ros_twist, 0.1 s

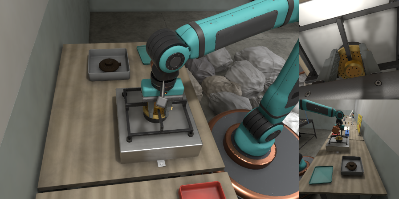R 575 241 120, 0 1 -100, 98 18 0, 38. Camera 616 717 666, -1 -70 -72, -100 -5 7

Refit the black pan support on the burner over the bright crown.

twist: {linear: {x: 0.000, y: 0.001, z: 0.081}, angular: {x: 0.00, y: 0.00, z: 0.00}}
gripper: {position: 0.038}
